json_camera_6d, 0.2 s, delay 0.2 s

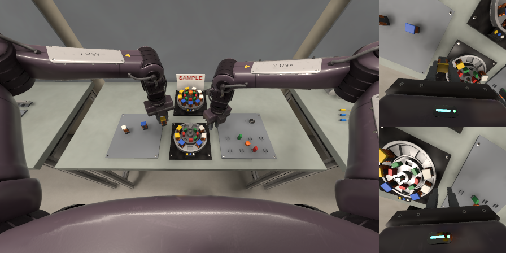R 116 -2 625, 0 57 82, 89 -38 26, 23. L -127 -33 614, -1 56 83, 92 -31 22, 25. Base. Head 0 55. Camera 610, 0 -56 -83
{"right": {"position": [0.116, -0.002, 0.625], "rotation": [-0.462, -0.731, 0.502, 0.887, -0.383, 0.259], "gripper": 0.023}, "left": {"position": [-0.127, -0.033, 0.614], "rotation": [-0.380, -0.765, 0.520, 0.925, -0.311, 0.220], "gripper": 0.025}, "base": [0.000, 0.000, 0.000], "head": [0.000, 0.967]}

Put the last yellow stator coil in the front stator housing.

{"right": {"position": [0.194, 0.006, 0.621], "rotation": [-0.185, -0.810, 0.556, 0.983, -0.154, 0.101], "gripper": 0.023}, "left": {"position": [-0.039, -0.047, 0.634], "rotation": [-0.342, -0.779, 0.525, 0.940, -0.284, 0.190], "gripper": 0.000}, "base": [0.000, 0.000, 0.001], "head": [0.001, 0.967]}
